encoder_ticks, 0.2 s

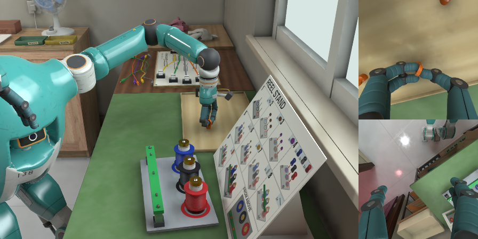R joints 163 85 -83 111 132 -111 -23, 379 -223 280, 0 0 -100, 0 100 0, 126, tips 0 -75 146, 12 74 147, -12 74 147. L joints 105 107 -75 104 -77 82 -56, 470 453 21, 0 0 -100, 21 -98 0, 0, tips 0 10 129, 12 -8 131, -12 -5 129. Torso joints 292. Base. Camera 1009 -551 628, -49 74 -46, 84 54 -2
3906,3019,1098,3313,3547,789,1790,126,0,-75,146,12,74,147,-12,74,147,3245,3270,1196,3234,1173,2987,1414,0,0,10,129,12,-8,131,-12,-5,129,292,0,0,2048

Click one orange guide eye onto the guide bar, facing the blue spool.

3906,3020,1098,3313,3547,789,1790,126,0,-75,146,12,74,147,-12,74,147,3267,3274,1224,3225,1185,3035,1414,0,0,8,128,12,-5,129,-12,-4,129,292,0,0,2048
